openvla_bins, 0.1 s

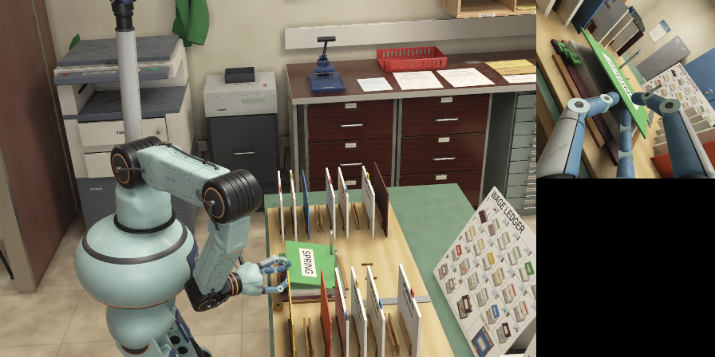R 46 251 1743, 86 -16 49, 50 1 -87, 21, tips 0 -19 147, 16 9 147, -16 9 147. Base. Camera 1058, -5 -90 -44

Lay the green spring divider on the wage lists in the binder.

121 124 126 128 128 128 47 128 130 129 128 128 128 128 128 128 128 128 128
